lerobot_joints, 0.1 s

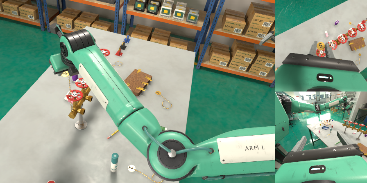R joints 28 21 -15 121 -75 80 -44, 442 -40 420, -19 97 -15, 97 21 10, 110. L joints 58 60 -36 62 -114 70 -3, 734 671 320, 57 4 -82, 10 -100 1, 29. Torso joints 748. Camera 82 850 852, 59 -45 -67, -51 -85 13
{"right_j1.pos": 28.1, "right_j2.pos": 20.8, "right_j3.pos": -15.3, "right_j4.pos": 121.5, "right_j5.pos": -74.9, "right_j6.pos": 80.2, "right_j7.pos": -43.8, "right_grip.pos": 100, "left_j1.pos": 58.1, "left_j2.pos": 59.9, "left_j3.pos": -35.9, "left_j4.pos": 62.3, "left_j5.pos": -113.9, "left_j6.pos": 69.6, "left_j7.pos": -2.8, "left_grip.pos": 26, "t1.pos": 748.3}

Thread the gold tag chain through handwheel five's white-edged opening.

{"right_j1.pos": 28.1, "right_j2.pos": 20.8, "right_j3.pos": -15.3, "right_j4.pos": 121.5, "right_j5.pos": -74.9, "right_j6.pos": 80.2, "right_j7.pos": -43.8, "right_grip.pos": 100, "left_j1.pos": 57.0, "left_j2.pos": 57.9, "left_j3.pos": -37.8, "left_j4.pos": 59.1, "left_j5.pos": -115.0, "left_j6.pos": 69.3, "left_j7.pos": -3.8, "left_grip.pos": 20, "t1.pos": 748.4}
